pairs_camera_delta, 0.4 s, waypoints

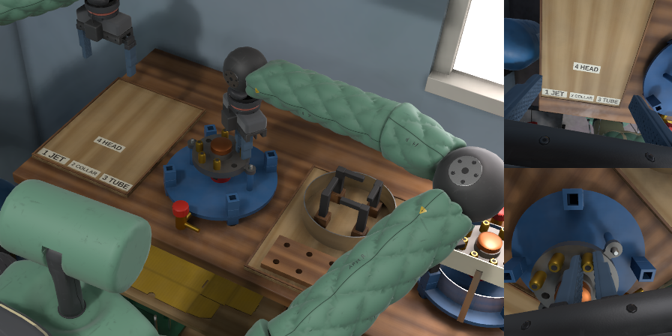R -18 -38 1602, -3 72 69, 45 62 -64, 14. L -309 -231 1635, -4 73 69, 85 38 -35, 110. Camera 1188, 4 -73 -69

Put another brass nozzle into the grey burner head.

R: position x=+0 y=+0 z=+1 rotation rx=+0.4 ry=+0.0 rz=+0.1 grip=+15
